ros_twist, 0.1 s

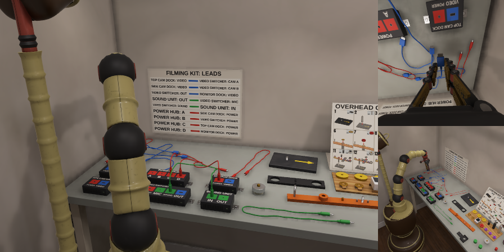R 591 381 964, 19 1 -98, -3 100 1, 19. Base. Camera -564 -446 1489, 86 40 -33, 41 -91 -4

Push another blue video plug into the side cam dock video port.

twist: {linear: {x: -0.223, y: -0.009, z: 0.035}, angular: {x: -0.01, y: -0.40, z: 0.17}}
gripper: {position: 0.014}
cmd_vel: {linear: {x: 0.000, y: 0.000}, angular: {z: 0.00}}
